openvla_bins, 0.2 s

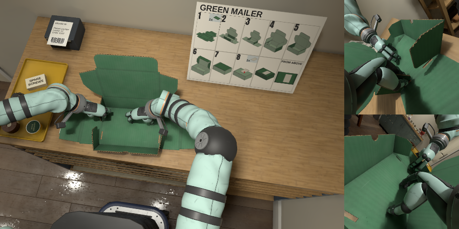R -116 27 987, -2 35 94, -99 -14 4, 60, tips 13 2 104, 18 74 105, 3 75 105. L -258 7 979, 0 24 97, -100 -2 0, 0, tips 11 -33 104, 17 -41 105, 2 -43 103. Base. Camera 950, 0 -35 -94

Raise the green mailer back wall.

128 128 128 128 128 128 184 128 128 128 128 128 128 128 128 128 127 130 131 131 128 128 0 128 128 128 128 128 128 128 128 128 128 128 128
